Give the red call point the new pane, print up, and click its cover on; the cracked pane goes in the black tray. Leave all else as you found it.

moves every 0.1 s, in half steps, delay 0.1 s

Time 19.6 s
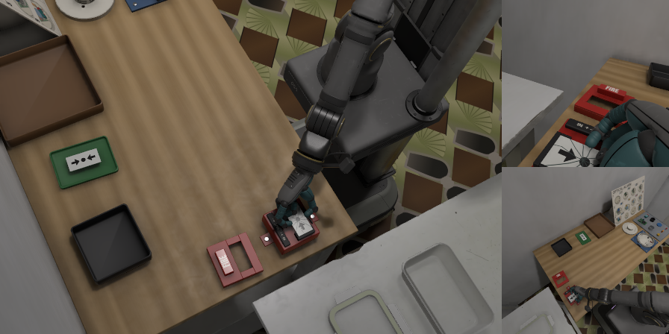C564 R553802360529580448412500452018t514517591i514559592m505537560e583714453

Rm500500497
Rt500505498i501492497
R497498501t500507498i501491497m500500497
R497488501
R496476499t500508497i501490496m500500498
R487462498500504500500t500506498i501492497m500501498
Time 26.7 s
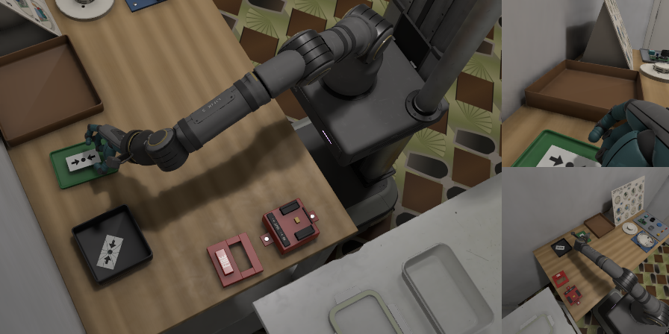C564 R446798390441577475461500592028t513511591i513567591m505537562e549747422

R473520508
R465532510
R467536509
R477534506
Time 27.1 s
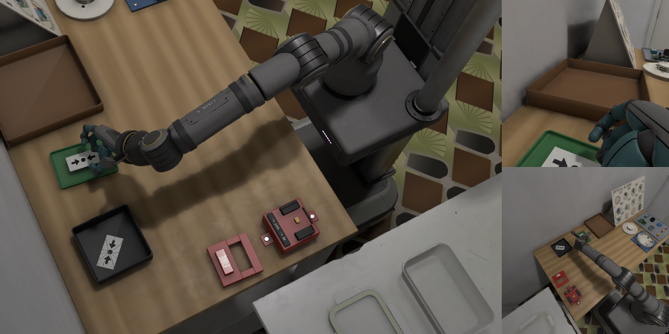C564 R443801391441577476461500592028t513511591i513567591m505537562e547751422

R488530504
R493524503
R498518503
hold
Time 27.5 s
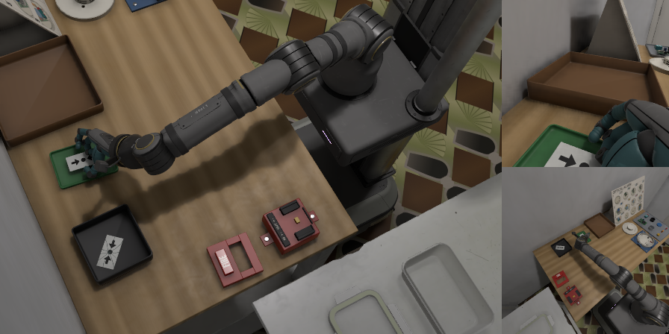C564 R440806392441577475461500592028t513511591i513567591m505537562e544755422

hold
R500502500
Rt500504500i500497500
Rt501506500i501495500
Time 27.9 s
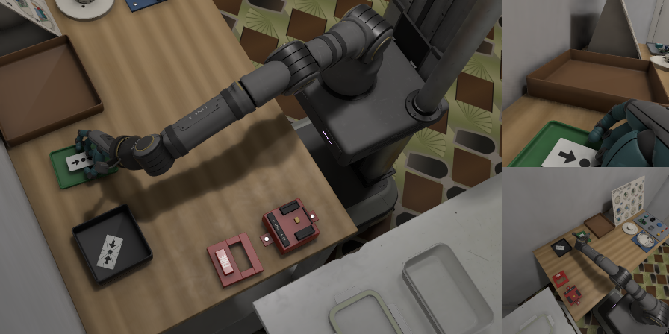C564 R440808392441577475461500592028t513511591i513567591m505537562e544756422

hold
Ri501495500
Ri500495500
Ri500495500
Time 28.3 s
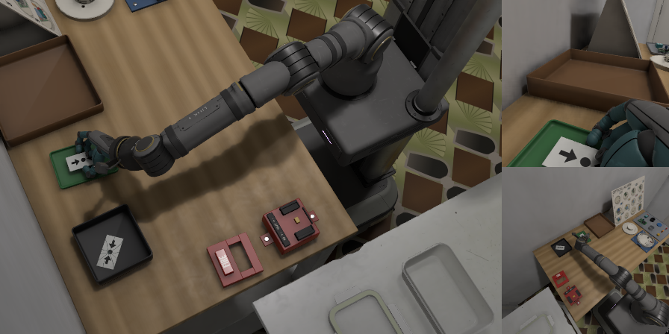C564 R440808392441577475461500592021t514516591i514562592m505537562e544756422

Rt499496500i500497500
Rt499501499i500498499m500500499
Rt500503499i500498499m500500497
Rt500505499i500497499
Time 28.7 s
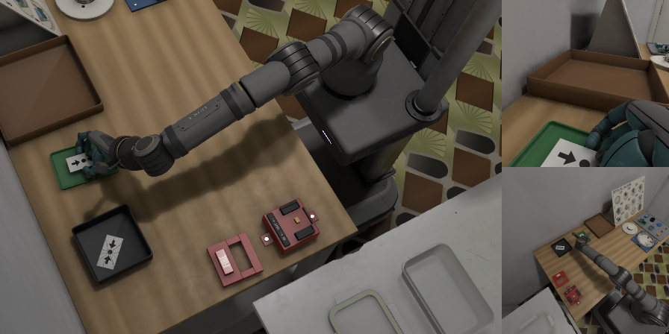C564 R440808392441577475461500592020t513515591i514558591m505537562e544756422

Ri501495499m500500497
Rt500505499i501493498m500500497
hold
Rm500500497
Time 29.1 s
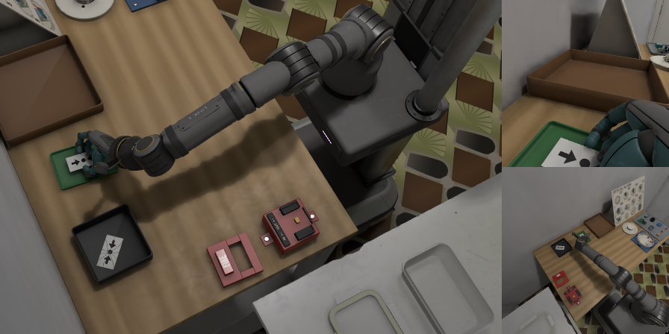C564 R440808392441577475461500592018t514517591i514559592m505537558e544756422

hold
R499494502
R502482501m500500498
R508466498500496500500
R525452495500488500500
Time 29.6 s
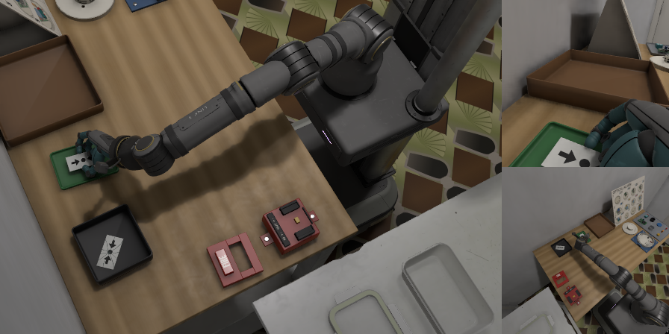C564 R440807392441577475461500592018t514517592i514558592m505537555e544755422

R543438490500478500500m500501498e542412521
R568428485501466498500e562390534
R587426478501456496500t500506497i501493497
R598430476501452496500t500507497i501491497
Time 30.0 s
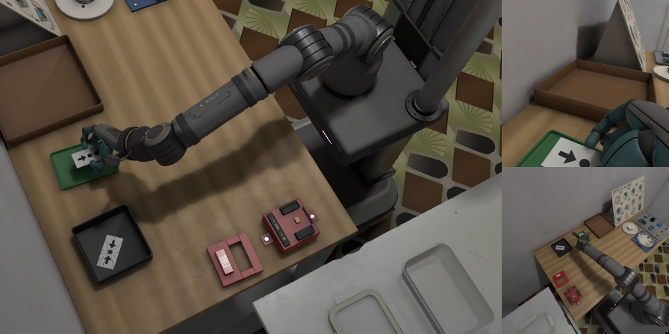C564 R444799391443577471454499589019t514517592i514558592m505538553e550743424

R604444473501450496500t500508497i502490496
R610464472501450496500t500509497i502489496
R615480471502450494500t500510496i502488495
R619492469502450494500t500511496
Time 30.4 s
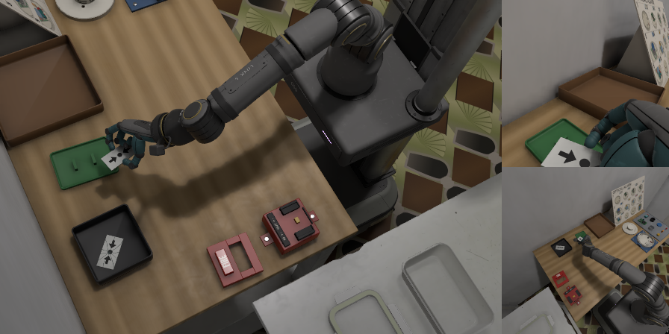C564 R463788385456578456429500570019t514517591i514559592m505538552e563726433

R619498469502450494500
R620500467501450496500
R620502467501450496500
R620502467501450496500
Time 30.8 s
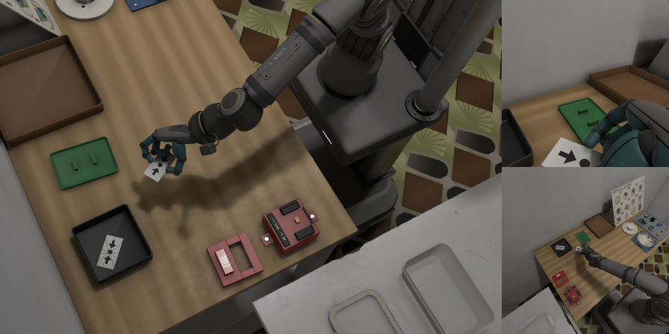C564 R484787379473580446412502547019t514517591i514559592m505538552e574718443

R620502467503450495500
R619500466502450494500
R619500466502450494500
R619500466501450496500
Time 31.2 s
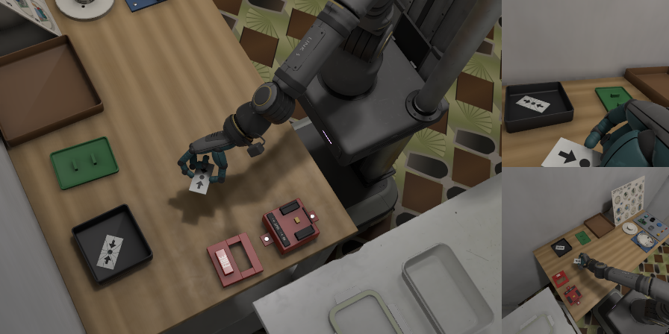C564 R505787373491581442402503520019t514517591i514559592m505538552e581715452

R620500464501450496500
R620500464501450496500
R618504463501450496500
R618508463501450496500
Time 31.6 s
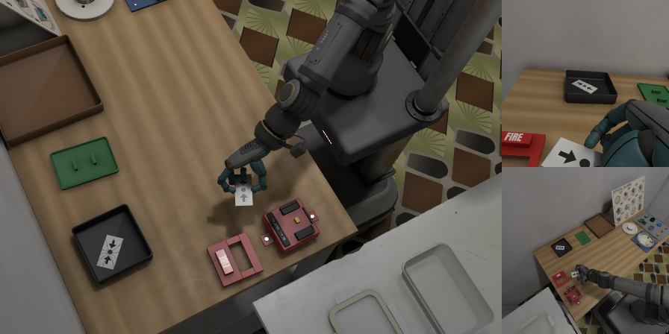C564 R523787368508581442400505494019t514517591i514559592m505538552e585713458

R611520466502450497500
R600534468501454496500
R579544476501460496500t500509496i502489495
R554546483501472498500t500508497i502490496
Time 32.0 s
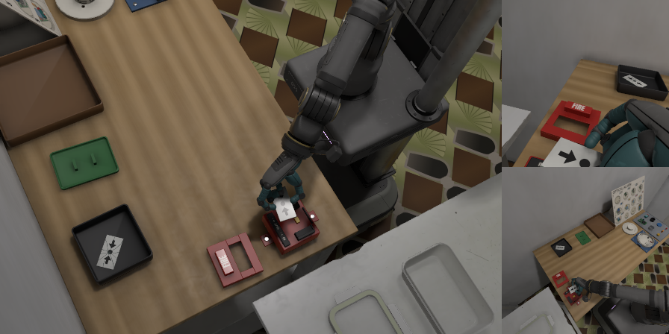C564 R545790362527581448407508464019t514517591i514559592m505538552e587713459

R530540491501484498500t500507497i502491497
R514526497t500504498i501493498
R503512499
hold
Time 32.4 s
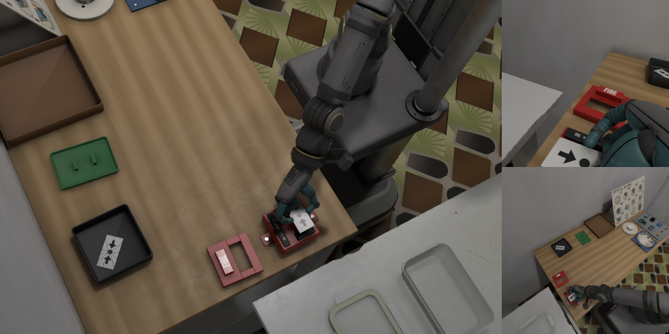C564 R553797360534581453412509453019t514517591i515559592m505538552e586714455

Ri501493497
hold
hold
hold
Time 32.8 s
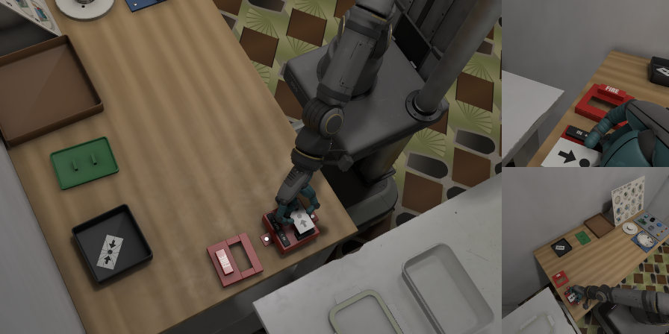C564 R553797360535581453413510452019t514517591i514559592m505538552e586714455

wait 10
R498508503501500503500
R497514505501498506500e491500499
R498516503e488502497
R498514503502500504500e487502498
R499512502502500501500e487502498
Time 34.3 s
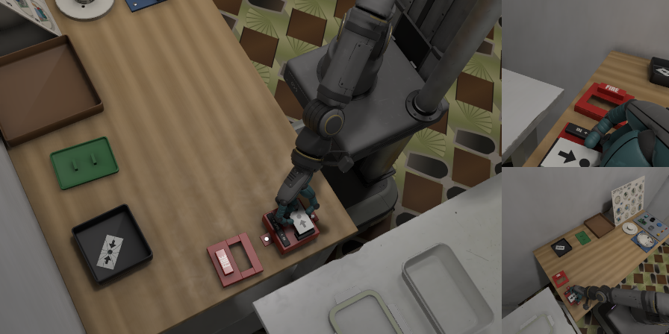C564 R553798360534582453413508452019t514517591i514559592m505538552e585714454

R500508500e488502499
R501504498498500499500e488502499
R502504497497500498500e486502500
R500510500496500495500e470502502
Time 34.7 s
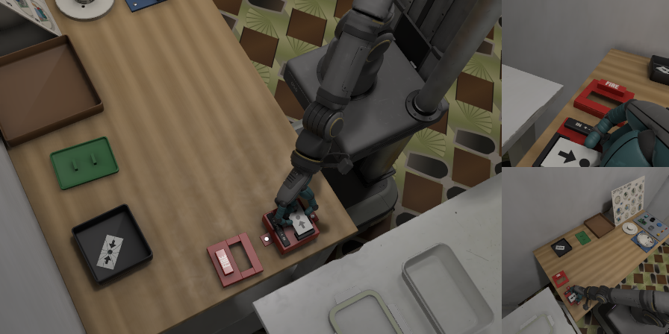C564 R553801360533582454413508452019t514517591i514559592m505538552e584714454

R498506499492500494500e455506513
R496498499489500495500t499505498e456506519
R494498498491500499500t499506497i501492497
R497498498491500506500t499507497i501491496
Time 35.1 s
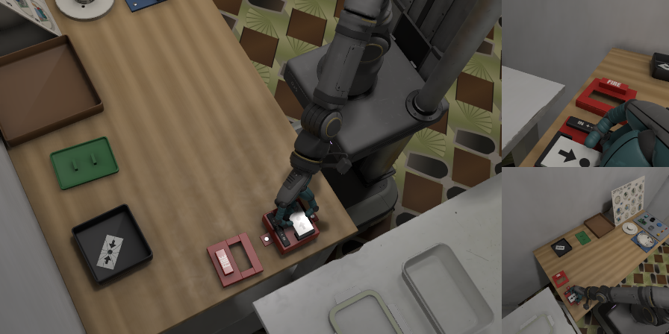C564 R553801360534580451413508452019t514517591i515558592m505538552e578714455

R498502499490500515500t499505498i501493498
R499502502490500515500t500502499i501497499
Rt500499500i500501500
R499500502497500505500
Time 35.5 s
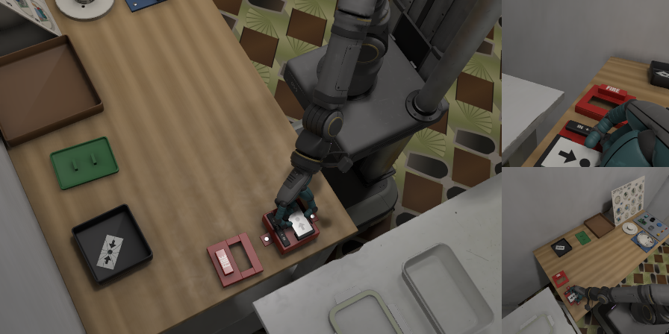C564 R553801359530579446412500452019t514517591i514559592m505538552e576715457

Rt500498500i500502500
Rt500497500i500503500
Rt499495500i499505500
Ri499507500m500499504
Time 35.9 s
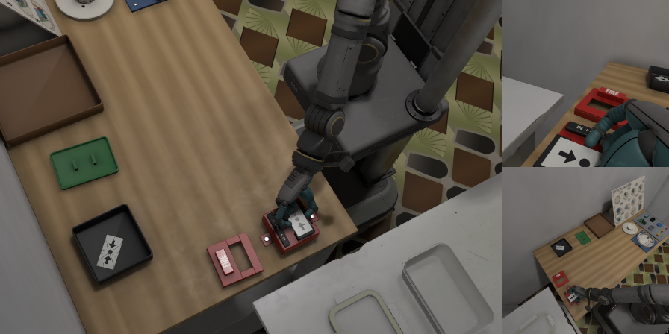C564 R553802359528579445412498452022t514515591i514561592m505538552e575715457

Rm500500505
Rt500499499m500500505
R497498501m500500505
R497486501m500499504
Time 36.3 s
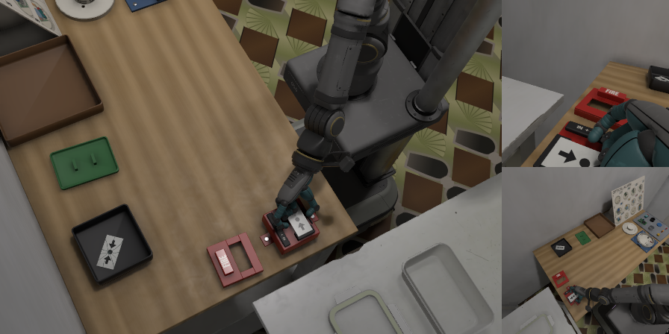C564 R553802359528579445412498452029t513511591i513567592m505538557e575715457

R499476502m500499504
R500470507
R500474514501500498500
R498478521
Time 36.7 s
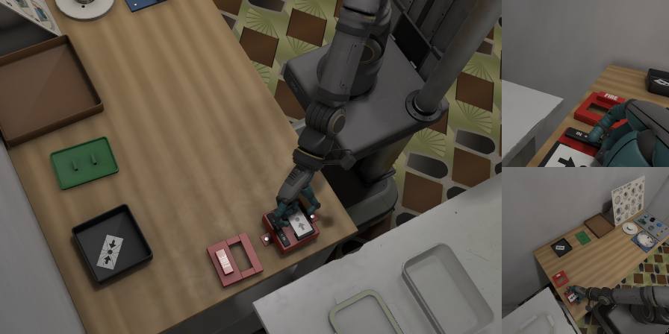C564 R553798360528579445413497452028t513511590i513567592m505536562e579714458

R499480523503500499500
R499478526503500499500
R500478529503500499500
R502478530
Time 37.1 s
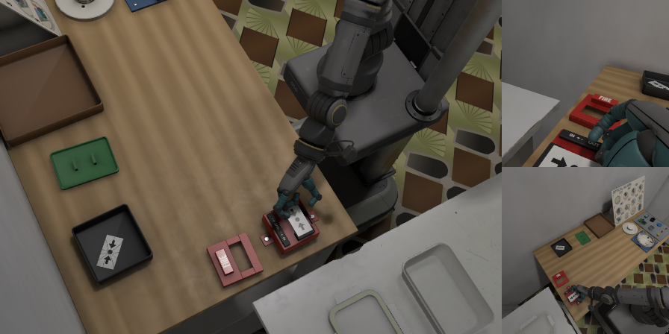C564 R553795363528579446412499452028t513511590i513567592m505536562e582714463

R502484523
hold
R499496504
hold
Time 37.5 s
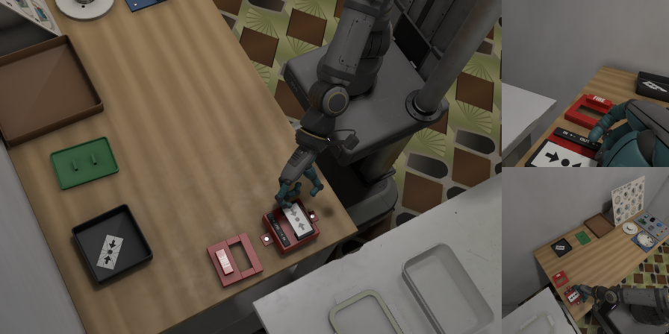C564 R553793367529579446412499452028t513511590i513567592m505536562e584714468

hold
hold
hold
R497500501500500500500t500500501i499500501
Rt501497506i499504507
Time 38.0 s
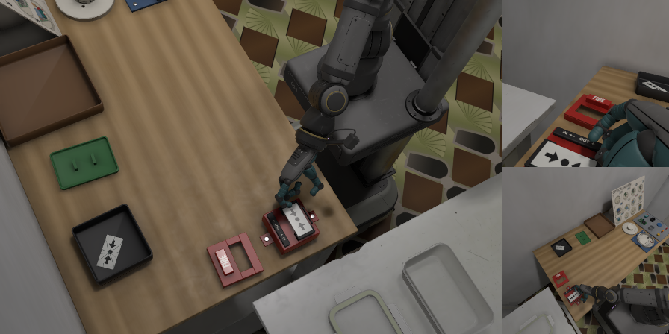C564 R553792367529580447412499452028t513511590i513567592m505536562e584714468

Rt501491511i498512511
Rt502484512i500515511
Rt500482507i501515505
Rt499489502i501508500
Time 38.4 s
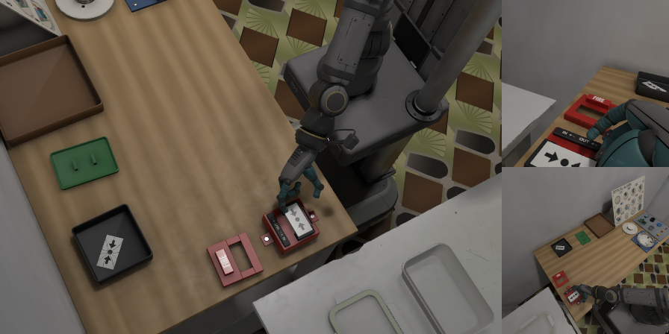C564 R553793367529580447413499452039t514505599i511577602m505536562e584714468

Rt498494499
hold
hold
hold
hold
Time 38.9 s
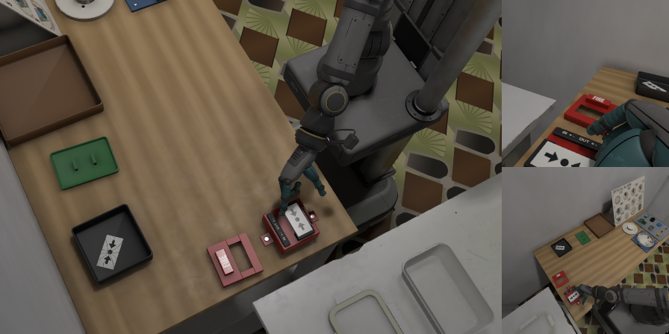C564 R553793367529580447412499452059t513490603i513586605m505536562e584714468

hold
R481498492498500499500t500511501i500494500
R463500483t500516501i500489500
R447500475497500498500t500515501i500488500
R438500471t500513500i500489500
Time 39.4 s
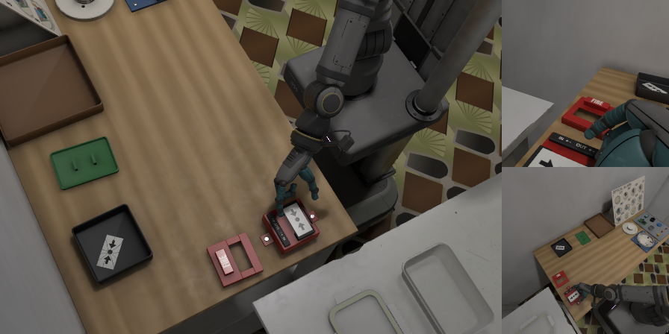C564 R550792365529579446413499452043t513501604i513577605m505536562e582714467

R433500470t500513500i500488500
R422502465498502499500t500503500i500495500
R410502459t501513499i501488499m500500499
R397504453497502498500t500499500i500498500m500501500
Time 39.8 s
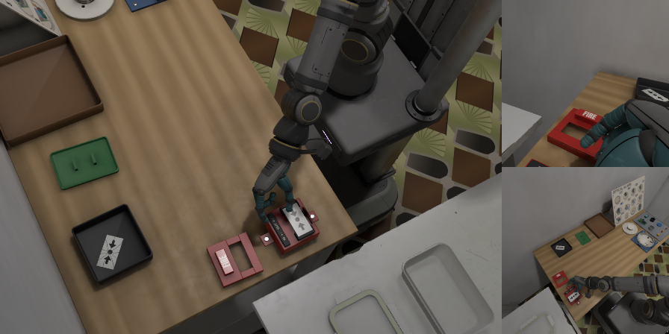C564 R539792360530578445412499452026t513512604i513566605m505536562e573715462

R392504452t500502500i500497500m500500501
R400504455498500499500t500509498i501490498m499500500
R416504463t502527492i503473491m500500497
R440502475t500501500i500498500m500500499
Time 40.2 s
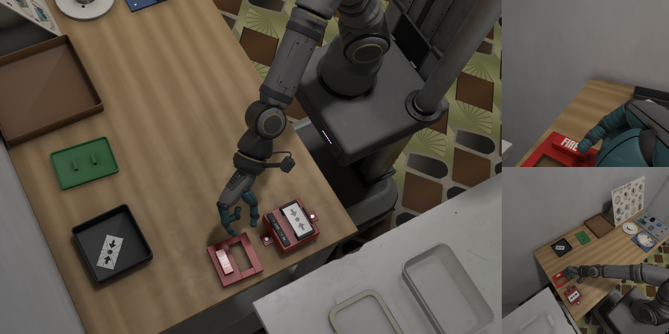C564 R522792352531577444413500451013t513521603i513556604m505537562e562720454

R466500487t499492502i499511503m500500501
hold
Rm500500501
R499500502
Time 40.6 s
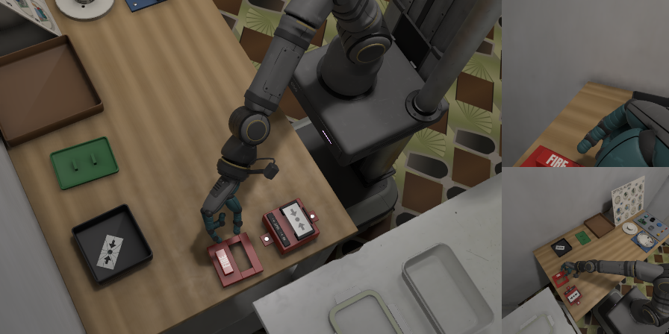C564 R516792349531577444413500452016t512519604i513560605m505537562e558722450

hold
R498502499498502499500
R498512484498504499500
R498524467498508499500
R497534455500510500500
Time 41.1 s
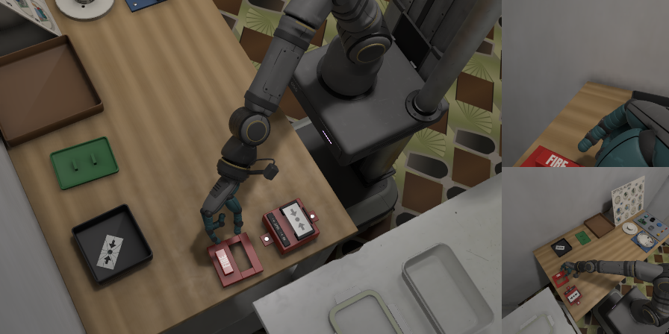C564 R516793348530576443412500452018t512518604i513561606m505537562e558723450

R496540452500512500500
R497540462500510500500
R498536477
R498530492
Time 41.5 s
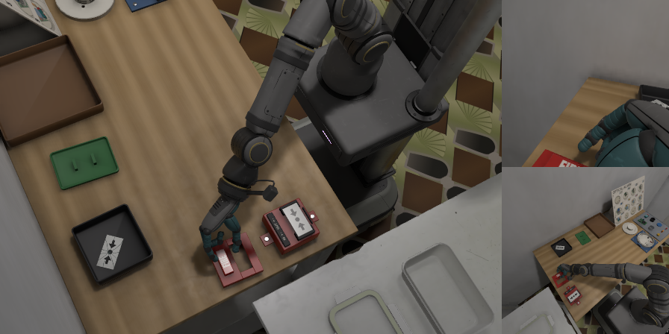C564 R516799341527576441409500458018t512518604i513561606m505537562e557726441

R498522499
R499514502
hold
hold
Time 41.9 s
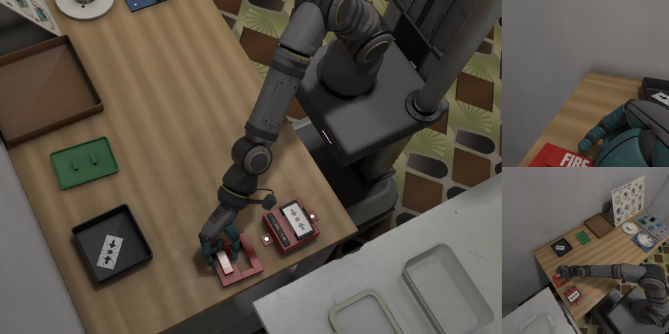C564 R515804340527576441409500459018t512518604i513561606m505537562e555728440

Rt500503500i500496500
Rt500505500i500494500
Rt500505500i500494500
Rt500504500i500494500
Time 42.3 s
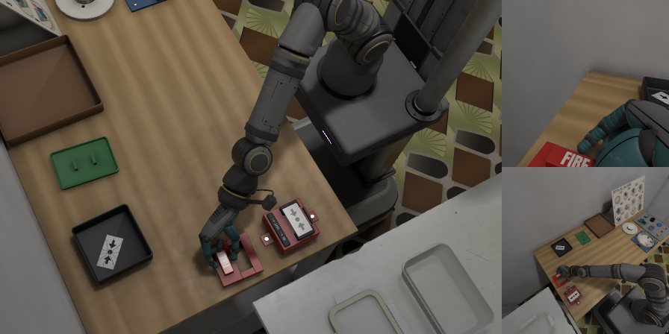C564 R516804340527576441409500459015t512520604i513558606m505537562e555728440

Rt500504500i500494500
Rt500504500i500493500
Rt501502499i501495498
Rt501508497i502490496m500500498
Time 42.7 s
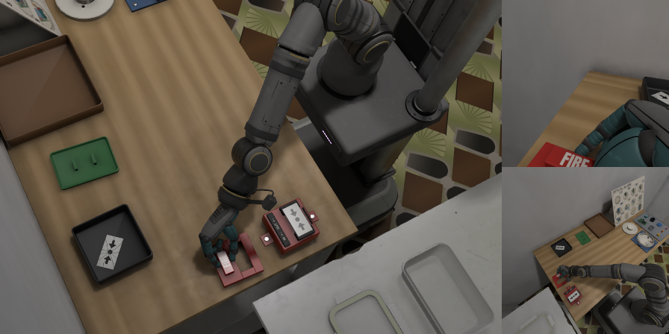C564 R516804340527576441409500459009t512523605i513553606m505537562e555728440

Rt501515495i502486494m500500497
Rt501516495i502487495
Rm500500497
hold
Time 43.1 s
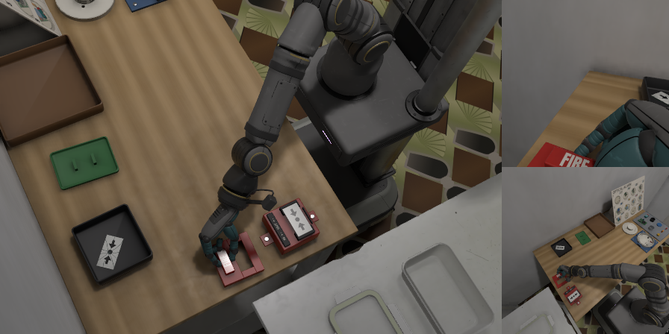C564 R516804340527576441409500459008t513524604i513551605m505537560e555728440

Ri502487495m500500497
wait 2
R503484502m500500498
R507468504502500501500
R512446508503498502500
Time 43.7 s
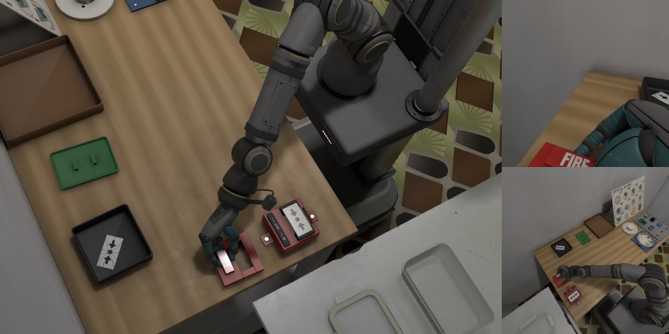C564 R516804340527576441409500459008t512524604i513551605m505537556e555728440

R520432513503498502500m500500498
R543428526503496502500
R567436540505496503500
R589458554507496504500
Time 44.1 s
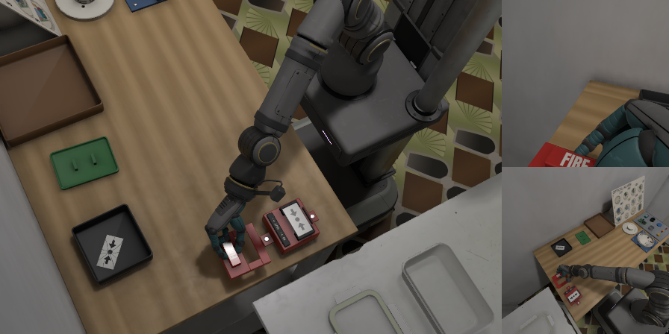C564 R519794341526578443409499458008t512524604i513551605m505537554e564722441

R597478560507496504500
R594494558505496503500
R583504553504496501500
R566508542504496501500
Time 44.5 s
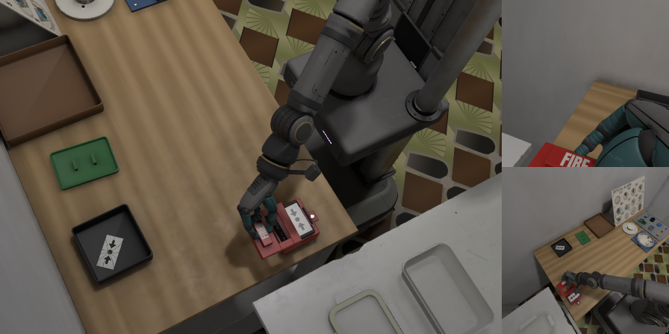C564 R534789350525580446410498456008t512524604i513551605m505537553e579716450

R549506530
R528504519
hold
hold
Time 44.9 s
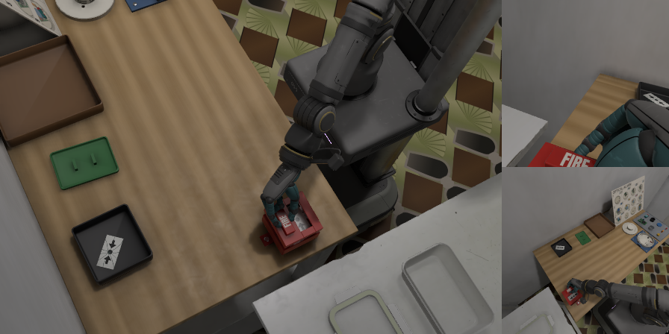C564 R544790356526581447411499454008t512524604i513551605m505537553e585714455

hold
hold
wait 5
R497506501502500501500t503515496m500501499
R497512501
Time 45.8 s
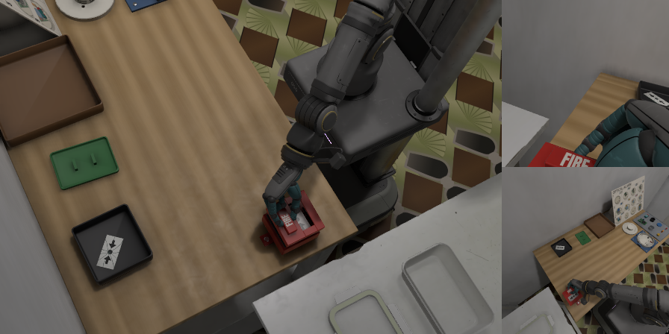C564 R545790357526581448411499454008t512524604i513551605m505537553e585714455

R497518501503500499500
R499520502
R498516503
R497510505
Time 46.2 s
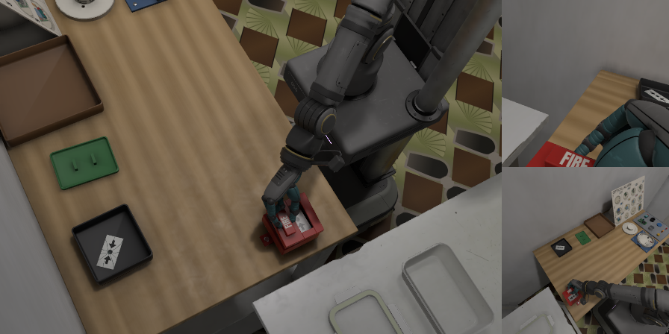C564 R545792357526582449411499454008t513524604i513551605m505538552e584714454

R497508505497500498500e482500505
R497506505494500498500e476502511
R497504505489500498500e470502516
R497500505487500498500
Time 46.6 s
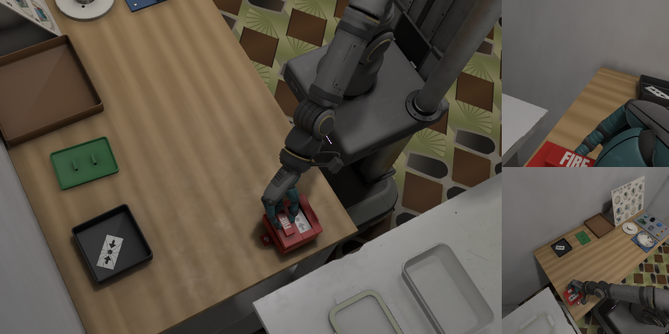C564 R544795357526582449411500454008t514524604i513551605m505538552e582714454

R498498503485498497500
R500500500487498501500t499514495
R500502500
R498502499496500502500
